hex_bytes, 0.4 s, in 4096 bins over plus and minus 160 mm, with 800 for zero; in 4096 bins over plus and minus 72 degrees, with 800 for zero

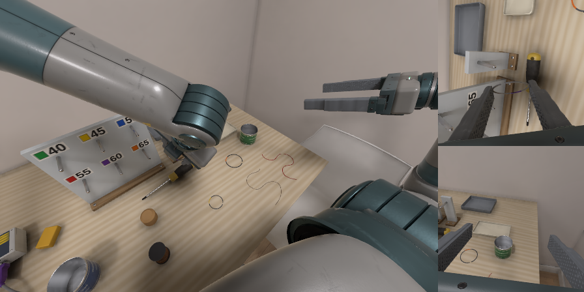R 267 220 390, -69 40 61, 68 7 73, 128. L -122 346 300, -37 81 45, 72 56 -41, 59. Camera 1287, 0 73 68, 100 0 0

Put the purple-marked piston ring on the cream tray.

8008007FF800800800000C177818B57F386AC0C90F
